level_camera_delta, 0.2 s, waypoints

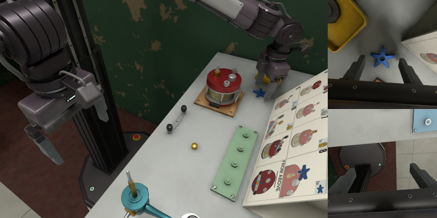R -171 311 251, 0 100 0, -51 0 -86, 110. L 339 459 565, 0 100 1, 5 1 -100, 67. Base. Camera 489, -2 70 72, 100 3 0

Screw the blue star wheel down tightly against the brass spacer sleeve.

R500500500500500500500 L500512499499500500500 B500500500
